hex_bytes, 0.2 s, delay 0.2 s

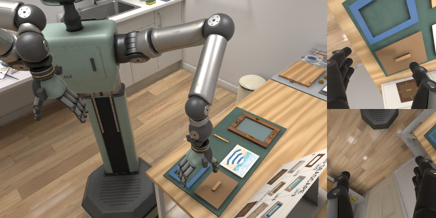R -356 503 610, 0 100 0, 100 0 3, 126, tips 0 -75 145, 23 74 147, 0 74 147, -23 74 147. L 87 794 581, 0 100 -1, 96 0 29, 117, tips 0 68 145, 23 -67 147, 0 -67 147, -23 -66 147. Base. Camera 904, -4 63 78, 100 6 0

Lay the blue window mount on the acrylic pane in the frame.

7FD7FC801800800800000800800800800800800800800800800800800875821828804805901124800800800800800800800800800800800800800800800
